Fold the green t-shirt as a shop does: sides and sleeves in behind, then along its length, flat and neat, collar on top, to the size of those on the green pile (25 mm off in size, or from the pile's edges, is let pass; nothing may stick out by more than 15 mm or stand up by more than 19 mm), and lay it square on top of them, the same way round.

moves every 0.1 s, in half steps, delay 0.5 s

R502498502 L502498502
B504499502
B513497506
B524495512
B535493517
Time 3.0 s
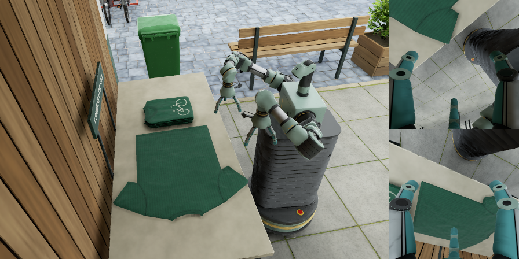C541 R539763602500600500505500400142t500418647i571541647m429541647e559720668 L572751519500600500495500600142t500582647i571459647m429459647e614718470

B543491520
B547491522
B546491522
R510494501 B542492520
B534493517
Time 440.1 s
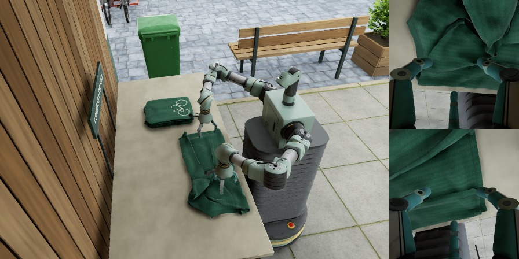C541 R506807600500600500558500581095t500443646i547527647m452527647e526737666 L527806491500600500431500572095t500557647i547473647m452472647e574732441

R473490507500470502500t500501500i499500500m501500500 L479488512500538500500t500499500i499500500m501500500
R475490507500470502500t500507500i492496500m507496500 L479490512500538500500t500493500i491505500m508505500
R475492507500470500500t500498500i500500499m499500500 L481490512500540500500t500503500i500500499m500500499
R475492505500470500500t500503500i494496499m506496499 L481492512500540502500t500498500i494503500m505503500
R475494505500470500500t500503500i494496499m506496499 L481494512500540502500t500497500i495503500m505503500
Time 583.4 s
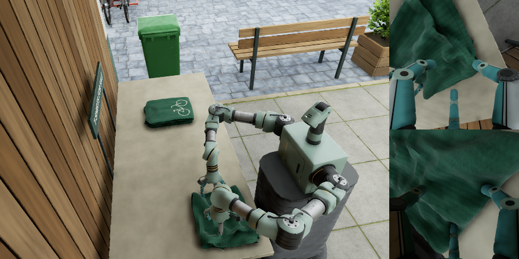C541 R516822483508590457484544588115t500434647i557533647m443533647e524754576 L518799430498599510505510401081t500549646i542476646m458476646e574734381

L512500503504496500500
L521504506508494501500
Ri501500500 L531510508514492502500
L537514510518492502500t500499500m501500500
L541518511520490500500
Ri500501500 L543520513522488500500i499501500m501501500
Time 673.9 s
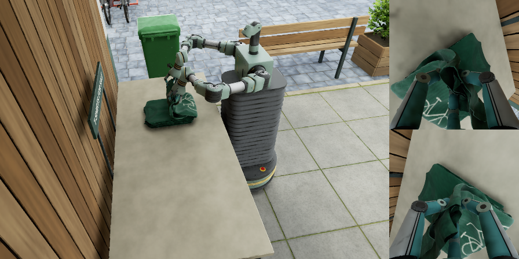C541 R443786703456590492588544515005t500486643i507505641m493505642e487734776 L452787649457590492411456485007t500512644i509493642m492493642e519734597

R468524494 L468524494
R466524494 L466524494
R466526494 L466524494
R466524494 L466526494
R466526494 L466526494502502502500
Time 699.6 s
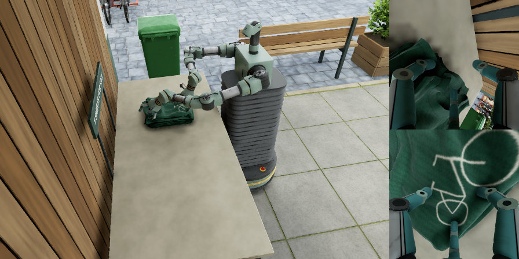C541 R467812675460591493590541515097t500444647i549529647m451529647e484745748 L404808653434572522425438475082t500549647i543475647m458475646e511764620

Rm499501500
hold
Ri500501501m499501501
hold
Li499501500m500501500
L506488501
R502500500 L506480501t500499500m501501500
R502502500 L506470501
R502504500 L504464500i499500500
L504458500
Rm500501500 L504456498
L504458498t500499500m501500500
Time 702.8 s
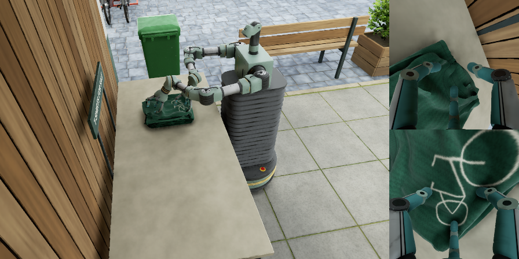C541 R467813675460591493590541515097t500444647i549528647m451528647e484745748 L418798652440580490422439487059t500538647i533481647m467481646e510752616

Ri501502500
hold
hold
Ri501501500 L504504500
L504508500
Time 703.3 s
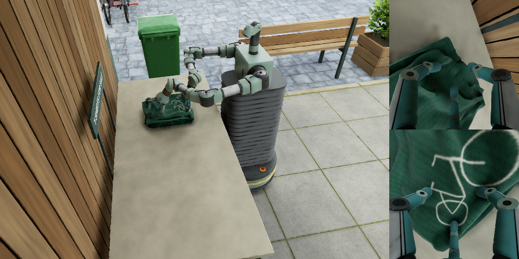C541 R467813675460591493590541515097t500444647i549528647m451528647e484745748 L419802652440580490422439486059t500538647i533481647m467481646e511754616

L502514500
L502518500
Rm499500500 L502520500
L502520500
L502518500
Rm500501500 L502516500
L502512500
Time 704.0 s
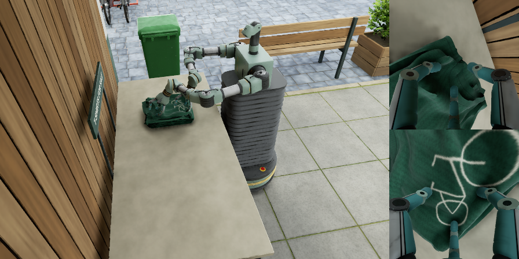C541 R467813675460591493590541515097t500444647i549529647m451528647e484745748 L419804652440580490422440486059t500538647i533481647m467481646e511755616

L500506498
L498500498
Ri501500500 L494498495
L492496495
L493496493
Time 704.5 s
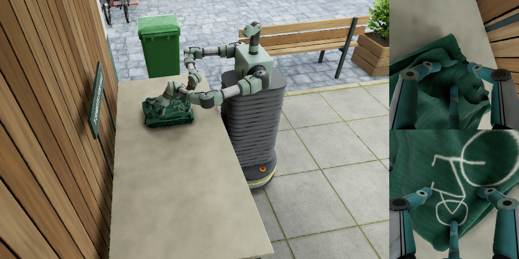C541 R467813675460591493590541515097t500444647i549529647m451528647e484745748 L419808652440580490422440487059t500538647i533481647m467481646e511758616

L491496493i500499500
L491496493
L491498493
Rm500501500 L491498493
L491498493
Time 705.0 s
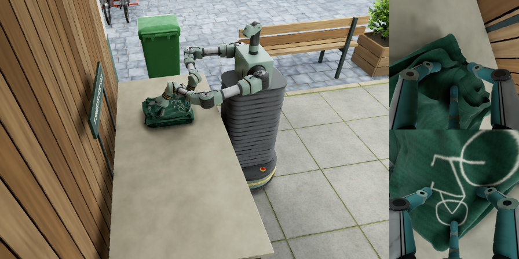C541 R467813675460591493590541515097t500444647i549528647m451528647e484745748 L418809652440580490421440487059t500538647i533481646m467481646e511758617

L489498491
Ri501501500 L489498491
L491498491i501501500
L491498493
L493496493500500500500
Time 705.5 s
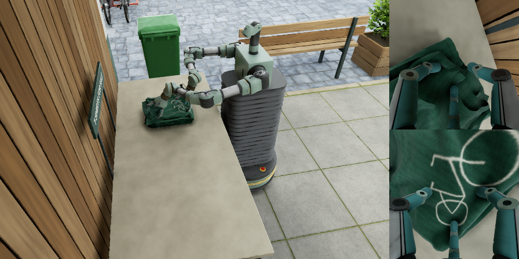C541 R467813675460591493590541515097t500444647i549528647m451528647e484745748 L415809650440580490421440486059t500538647i532481646m467481646e510758618

L493496493i500500501
L493496493
L494498495
L496496498i501500500
L498486498
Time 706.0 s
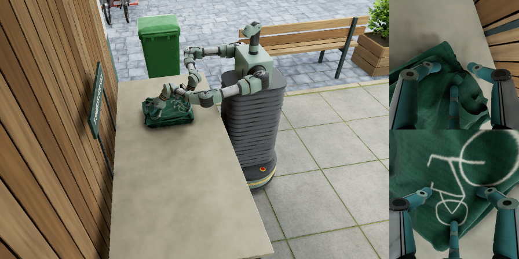C541 R467813675460591493590541515097t500444647i549528647m451528647e484745748 L413809648440580490421440486059t500538647i533481646m467481646e510758620

Ri500502499 L500474498t500501500
L502462498i502499500
L502456500t500502500m498499500
Ri501501500 L504450500
L504446502500500498500t500504500i503498499m496498500
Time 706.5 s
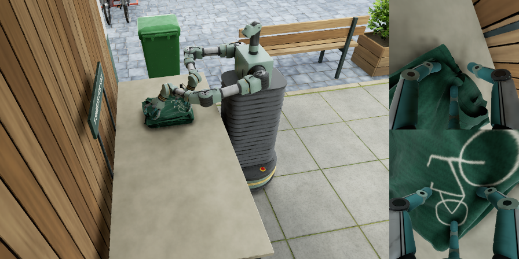C541 R467813675460591493590541515097t500444647i549528647m451528647e484745748 L411809647441580490421440487059t500538647i532481647m467481646e509758621

L508444501500500496500
Ri501501501 L512442501501500494500t500503500i503498500m497498500
L520440500501500492500t500504500i504498500m496498500
L528440499501500492500t500504500m496498500
Ri501500500 L536442500501500492500t500505500i504498500m496497500e504460482
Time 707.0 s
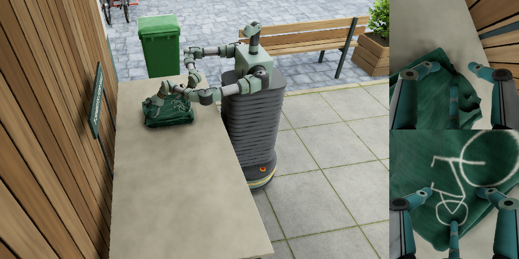C541 R467813675460591493590541515097t500444647i549529646m451528647e484745748 L411802647441580490421440487063t500540647i534480647m466480646e509755621

Ri501500500 L542444501501500492500i503498500m497498500e506464479
L548450499501500492500t500504500i504497500m496497500
L550452502501500492500t500503500
L550458500501500492500t500504500i504498500m496498500
L550462502501500492500t500504500i503498500m497498500
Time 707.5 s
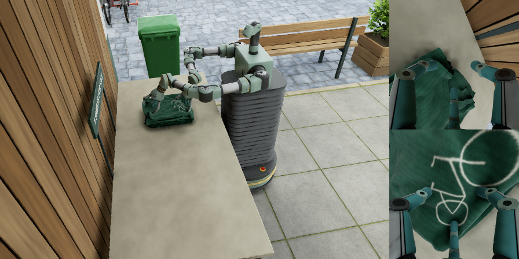C541 R467813675460591493590541515097t500444647i549529647m451528647e484745748 L414791647444582490419443486074t500545647i539478646m461478646e509748620

L546468499i503498500m497498500
L542472501501500494500t500502500
Ri500501500 L530482501
hold
L508494501i501500500
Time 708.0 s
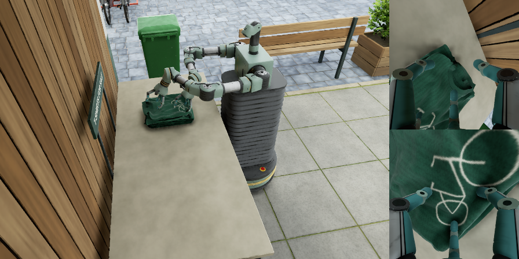C541 R467813675460591493590541515097t500444647i549528647m451528647e484745748 L422782647448585491416447486085t500551647i544475647m456475646e511742614

hold
hold
hold
hold
hold
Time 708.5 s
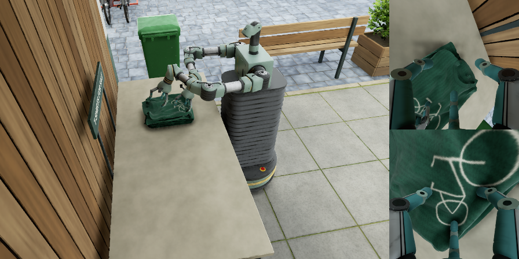C541 R467813675460591493590541515097t500444647i549528647m451528647e484745748 L429779647451587491415450486091t500553647i546473646m454473646e513738609

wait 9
R502484500 L500498502500500502500i499500500
R502470502 L496500504t500499500m501501500
R502456502i501500500 L491504505t500496500i494503500m506504500
R502448502i499499500m501499500 L489506505500500502500t500498500i498501500m502501500
R500442502i500499500m500499500 L487506505t500495500i494504500m506504500
R500440504m501499500 L487506505500500504500t500499500i499501500m501500500
R500442504t500504500i495497500m506497500 L485508504i501500500m499500500
R499446506t500502500i498499500m502499500 L485510506500500504500t500499500i501499500m499499500
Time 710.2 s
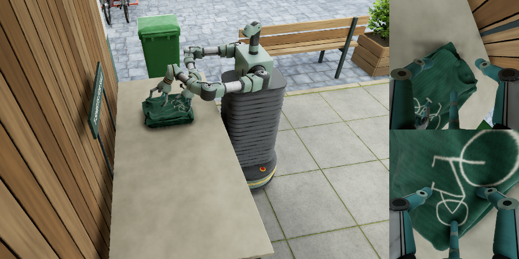C541 R467811675460591493590541515097t500444647i549529647m451529647e484744748 L428779647450586491415450486091t500553647i546473646m454473646e513738609

R495454508t500505500i493496500m506496500 L485512506500500504500t500499500
R489460511500500504500t500501500i499500500m500499500 L485512506500500504500i499500500m501500500
R478466516t500502500i495497500m505497500 L485514506500500504500t500496500i495503500m505503500
R466468518499500506500t500506499i491495499m509495499 L485514504500500504500t500497500i498502500m502502500
R451470523499500508500t500501500i498499500m502499500 L487516505500500504500t500494499i493505499m507505499
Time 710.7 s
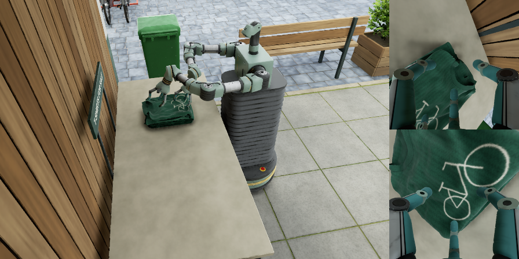C541 R466801676460591493590541515094t500445647i548527647m453527647e484736749 L425780648449586491415449486081t500549647i542476647m458476646e512740612

R439472527499500508500t500502500i501501500m499501500 L489516505499500506500t500499500i499500500m500501500
R426476530499500508500 L491518505
R418478533499500508500t500502500i501500500m499501500 L493518505499500506500t500500501i500499501m499499501
R412480532497500508500t500502500 L496520504t500499500
R410482534497500508500t500503500i498499500m502499500 L498520502500500504500i500501500
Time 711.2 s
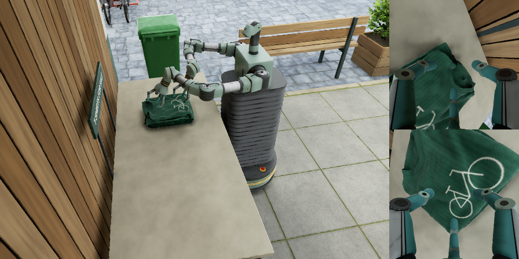C541 R463794678458590493589543515081t500449647i541524647m459523646e484731752 L422783649447585491417447486076t500546647i540477647m461477646e511742614

R412486530497500508500t500505499i493496499m507496499 L500520502500500504500t500495499i494504499m506503499
R416490529499500510500t500503500i497499500m503498500 L500520502t500498500i498502500m503501500
R425494524499500510500t500506499i493496499m507496499 L500520502500500504500t500495499i494504499m506503499
R431500520499500510500t500512498i487493497m513493497 L500522502500500504500t500500501i499500500m500500501
R438508517499500510500t500502500i497498500m503498500 L500522502500500504500i501499500
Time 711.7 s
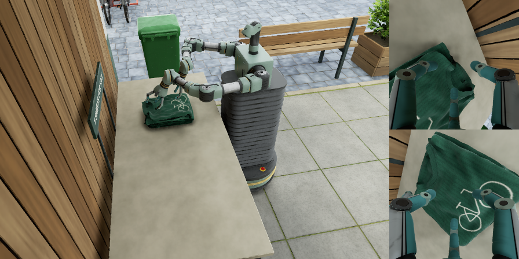C541 R448789683454588492587547515080t500452647i542524647m459524646e484733758 L419787649445583491418444486072t500544647i538478647m461478647e510745615

R440514515499500510500t500499501m498501501 L500522502500500504500t500500501i501499500m499500500
R444520514499500510500i506503502m494503502 L500520502500500504500t500499500
R446526512499500510500t500500501i502501501m497501501 L502520500500500504500t500498499m502501499
R451530511499500510500 L502520500m501500500
R455532509499500510500 L504520500500500504500
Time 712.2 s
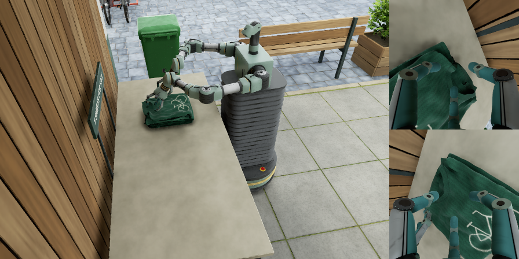C541 R432788689449586491584552515061t500461646i533519645m467519645e484737761 L418792650443581490420442486061t500540646i533481646m466480646e510748615

R459532507499500508500t500504499i495497499m505497499 L504518500t500496499i496503499m504502499
R463530506499500508500t500501500i499500500m501500500 L504516500t500499500i499501500m501501500
R467528504497500508500t500504499i495498499m505498499 L502514500500500502500t500496500i495503499m505503499
R471526505t500499500i501501500m500501500 L502512500t500501501i500500501m499500501
R479524504 L502514500500500502500
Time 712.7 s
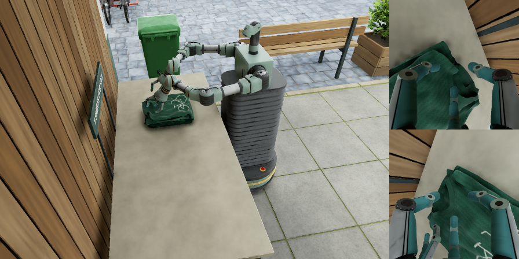C541 R420792691444582491581557514063t500460647i534519646m465520646e484743761 L418797650441580490421440486062t500539646i534480646m466481646e511752615

R490522503i502501501m498501501 L504514500i502499501
R498524500500500502500 L504518500
R500526500 L504520500
R500528500 L504524500
R500530500 L504524500
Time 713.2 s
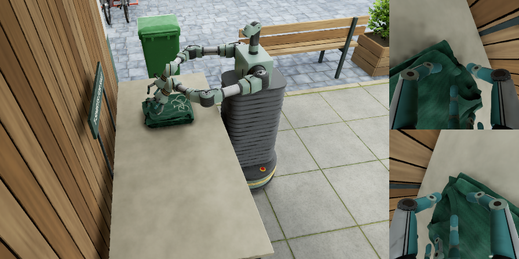C541 R412799693440579490578561513056t500464646i530518646m469518646e484749759 L418800650440579490422439487055t500536646i531482646m470482646e511754615

R502528500 L504524500
R502522500 L502518500
R502514500 L500512500
R500506500 L500504500
R498502500 L498500500
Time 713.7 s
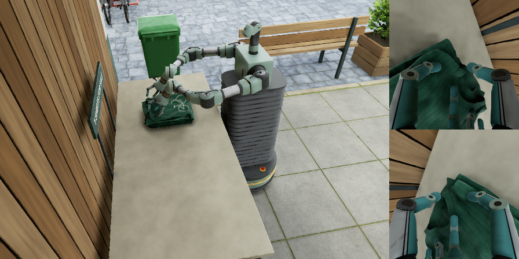C541 R410804693439579489578562513060t500462646i532519647m467519647e484752758 L418805650439579490422438487058t500537647i532482647m468482647e511757615

R496500500 L496498498
R496498500m501500500 L494498497
R494498499 L494498497
R494498499 L492498499
R492498499 L492498497
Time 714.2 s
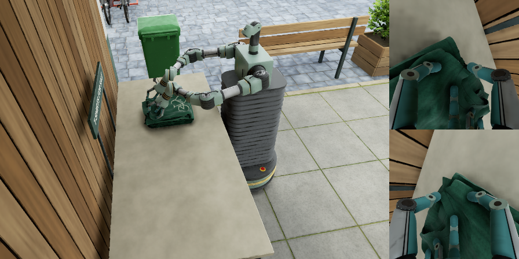C541 R410808693439579489578562513060t500462646i532519647m467519647e484755758 L417809650439579490422438487058t500537647i532482647m468482647e511759616

R492498499 L492496499
R492498499 L490496499
R492498499 L490496499i501499500
R492498501 L490498499
R492498501 L490498497
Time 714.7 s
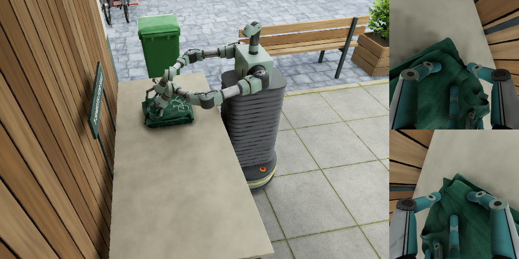C541 R408809693439579489578562513059t500462646i532519647m468519647e484755757 L416809650439579490422439487058t500537647i532482647m468482647e511759617

R492498499 L490498497
R492498499i500500499 L492496497i499500500
R492498499 L492496499
R492496499 L492496497
R492496499i501500500 L492498499
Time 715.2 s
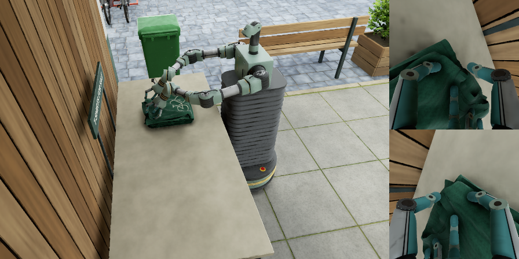C541 R406809692439579490578562513059t500462646i532519647m468519647e484755755 L413809650439579490422439487059t500537647i533481647m468482647e510759619

R494496499m500499499 L494498497
R494498499 L496498500
R496498500 L496496498
R496498500i501499501m499500500 L496496500
hold
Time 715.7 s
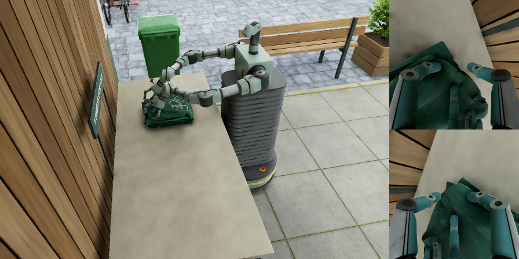C541 R404809692439579489578562513059t500462646i532519646m468519647e484755754 L411809649439579490422439487059t500537647i532481647m468482647e509759622

hold
Ri499500500m499500501
Ri499500500
hold
hold
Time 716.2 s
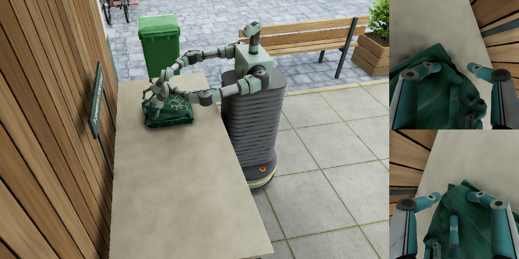C541 R402809692439579489578562513059t500462646i533519646m468518646e484755752 L409809649439579490422438487059t500537647i532481647m468482647e509758624

R504484500m499501500 L504484498t500501500i501500500
R504468500t500499500i501501500 L506468499m499499500
R506452503 L506452497t500501500
R508444503t500497500i503502500m497502500 L508442497t500503500i503499500m497498500
R509436505500500498500m498502500 L512436497500500498500
R511432507500500496500t500496500i504502500m497502500 L517434496500500496500t500503500i503498500m497498500e496462496
R521430512501500494500t500495500i504503500m496502500 L527430489501500494500t500505500i505497500m495497500e500454482
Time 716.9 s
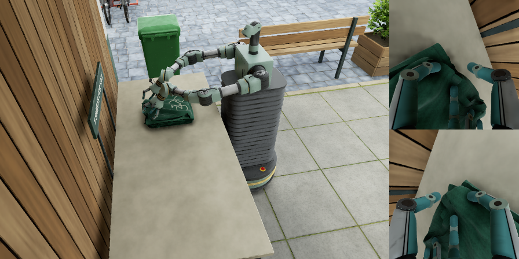C541 R402808692439579490578562513060t500462646i533519647m467519647e484755752 L409808649439579490422438487059t500538647i532481647m468482647e509758624

R530428519503500492500 L538430484501500492500t500504500i503498500m497498500e505454470
R541428527503500490500t500493500i506504500m494503500 L553428480501500490500t500507500i506496500m494496500e511458459
R551426532503500488500t500496500i504502500m497502500 L563430477501500488500t500503500i503498500m497498500
R556428535502500486500t500492500i507504500m493504500 L569430478501500488500t500508500i507496500m493496500
R560432535502500486500t500497500i503502500m496502500 L573434480501500488500t500503500i503498500m497498500
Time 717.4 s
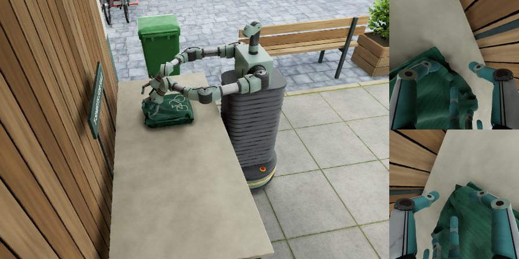C541 R403797693440579490578561513068t500458646i536521647m464521647e484750754 L410797648440579490422439487066t500541647i536480647m464479647e509753622

R563438533502500486500t500492500i507504500m492505500 L572438486501500488500t500509500i508496500m492496500
R565440531503500488500t500497500i503502500m497502500 L574442490504500486500t500503500i504498500m496498500
R565446529503500488500t500492500i507504500m493504500 L571444492504500486500t500508500i508496500m492496500
R565448528503500488500t500497500i504502500m497502500 L573448494502500486500t500504500i504498500m496498500
R566454526501500488500t500493500i507504500m493504500 L571452494501500488500t500508500i507496500m493496500
